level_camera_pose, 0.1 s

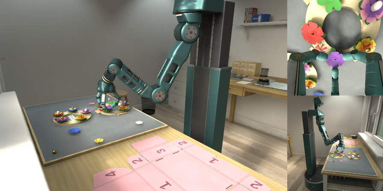R -196 373 1046, 0 100 0, 82 0 -58, 42, tips 0 -29 136, 25 15 136, -25 15 136. Base. Camera 416, 0 28 96, 100 0 0
R451593511500600500582500442042t500500500i500500500m500500500 B500500500

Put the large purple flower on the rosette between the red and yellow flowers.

R451596512500600500581500442039t500501500i498499499m502499500
